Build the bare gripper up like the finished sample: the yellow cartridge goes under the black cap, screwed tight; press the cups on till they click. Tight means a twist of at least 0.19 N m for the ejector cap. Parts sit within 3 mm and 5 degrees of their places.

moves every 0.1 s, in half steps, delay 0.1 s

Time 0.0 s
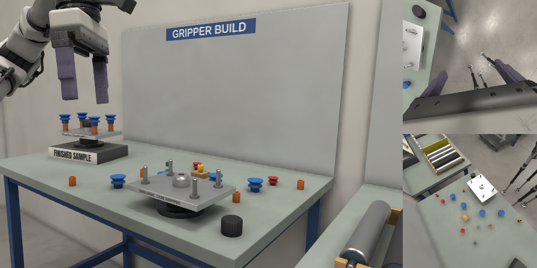C509 R452505381510599489492490401110e388485445

hold
R502502503500498500500
R508506514502492496500
R521514529505484492500
R532524551507472489500
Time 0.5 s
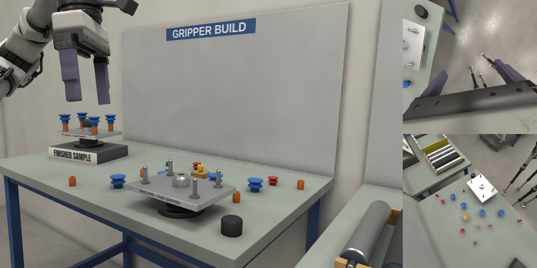C509 R454507384513599491497491400110e387486445

R542534575510462482500
R548540600514452477500e451524505
R546544620519446474500e443526503
R538544637521444470500e435530498
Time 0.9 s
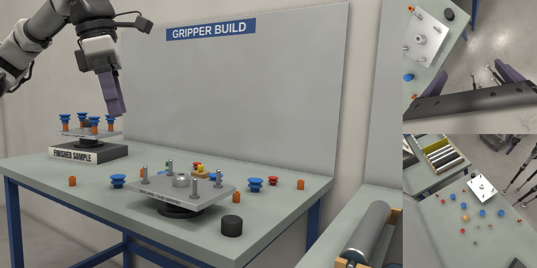C509 R463515402527596506527498404110e378490445

R525542649525444468500
R512538655525444465500
R498534652527448467500
R485526642528452469500
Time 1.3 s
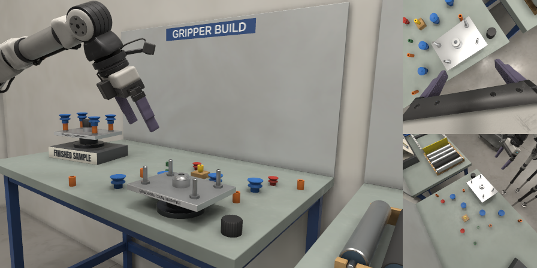C509 R467523432540585534561503421110e362496444

R475520629528458469500
R468514612527466471500e432528474
R467510591523472476500e442522475
R470506568519478481500e455514476
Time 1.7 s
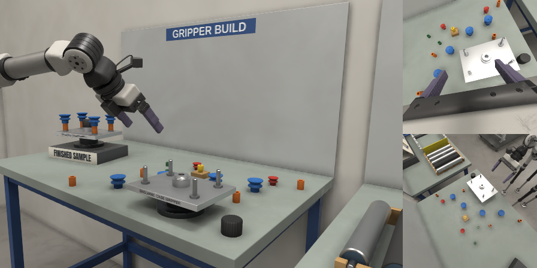C509 R461526455543569558579501439110e349502439

R476504548515486486500
R482502532511492491500
hold
R498500504502498499500
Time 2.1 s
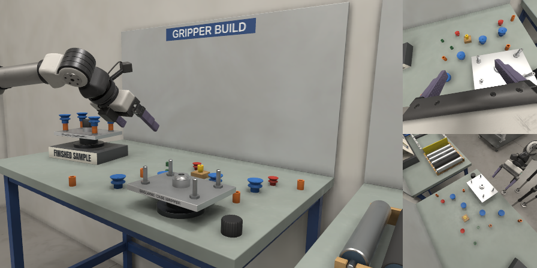C509 R457526462544562566583500445110e344505437

hold
hold
R511510517
R523522537
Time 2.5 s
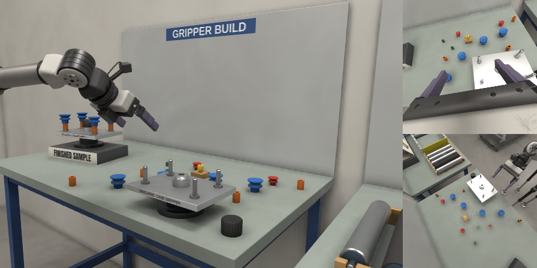C509 R458527463543562566584500445110e345505437

R539534563502502499500
R548542576503502498500
R553546585503502498500
R555548588503502498460e543532532
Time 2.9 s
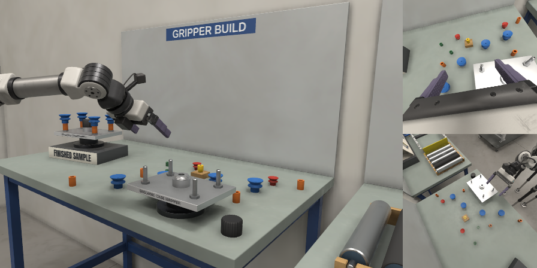C509 R467535477544560566583500444110e352510443

R556548590503502498460e542534530
R555548588505504497460e547532527
R555548588505504497460
R555548588505504497460
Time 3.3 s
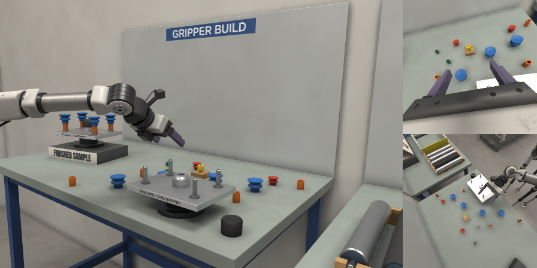C509 R478545495547558567582500442075e361517449

R555548588
R555548588503502498500
R554546587503502498500
R550544580503502498500
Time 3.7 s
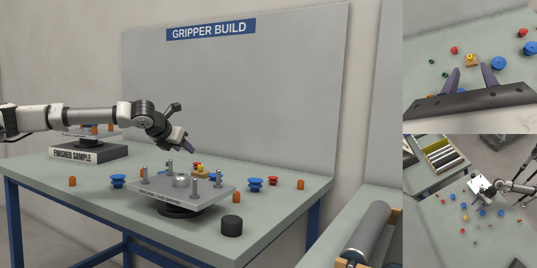C509 R490555513548557567581500441049e374525453

R539534566503502498500e550522511
R527522547e536514508
R513510525e519506504
Re506504501
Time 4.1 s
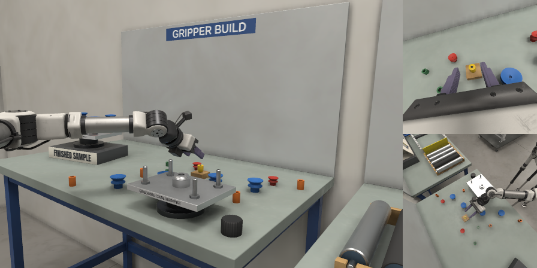C509 R496560523549555567580501440049e381528455

hold
hold
hold
R507514507
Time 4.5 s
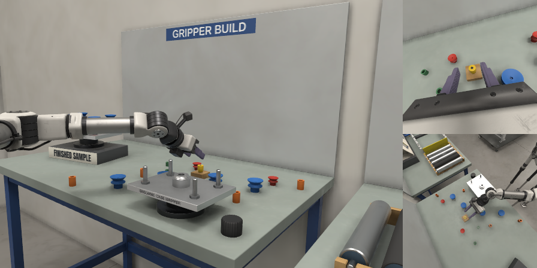C509 R496560523550555567580501440049e381528455

R511528514
R517542520
R519546523
R517542520
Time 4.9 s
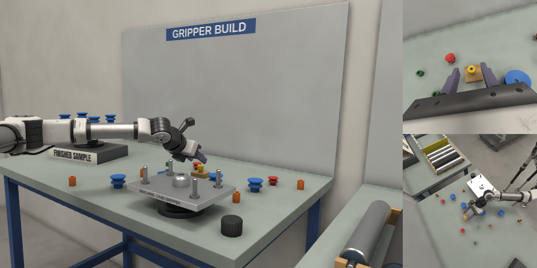C509 R499567526550555567580500440049e386532455

R511530514
R505514508501500497500
hold
R500500500
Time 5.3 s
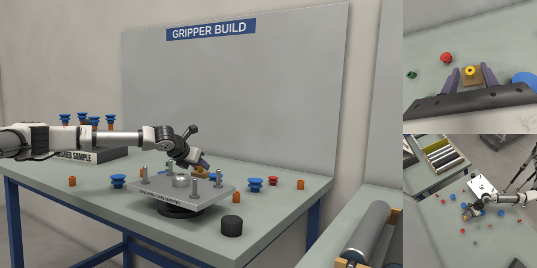C509 R500572529550555567580500440049e388535455

R502498499500500500460
R500500500500500500460
R500500500500500500460
R500500500500500500460
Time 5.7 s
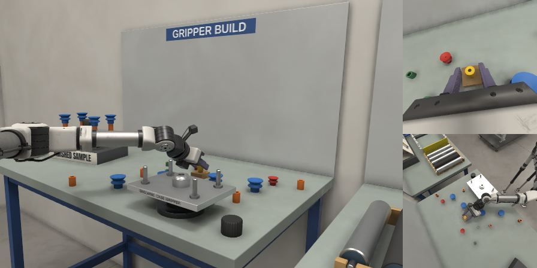C509 R500572528550555567580500440026e388535455

hold
hold
R500498500
R500488500
R500474500
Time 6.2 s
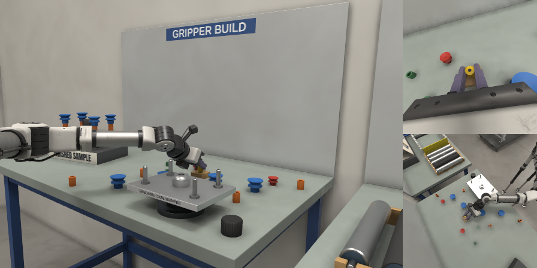C509 R501571528550555567580500440021e388535455

R500460500e496470500
R500454500
R500462500
R500474500
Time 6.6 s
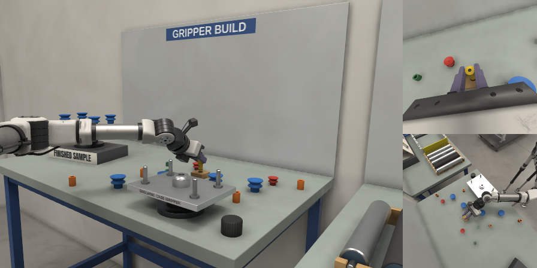C509 R501563529550555567580500440021e388529455

R500486500
hold
hold
hold
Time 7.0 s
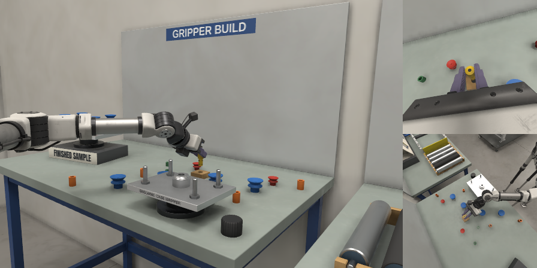C509 R500561528550555567580500440021e388528455

R499482494500502500500
R496462486500506500500
R488450458500512500500
R482456429500516500500
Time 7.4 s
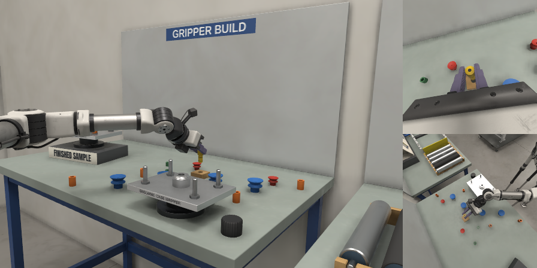C509 R500555525553555565578500437021e384525455

R477466403500522500500
R476474390500528500500e423476482
R474478382500532500500e421480479
R471478379498532501500e426478476
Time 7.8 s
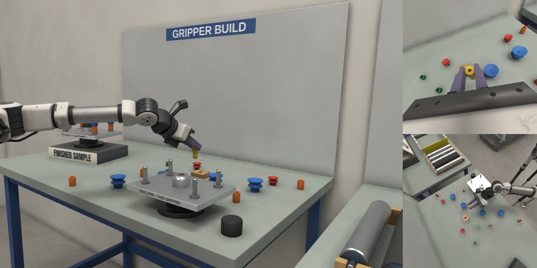C509 R494549504563554555566500425021e369521452

R471474379498532501500
R472474380500532500500
R473470385500530500500
R474470394500526500500
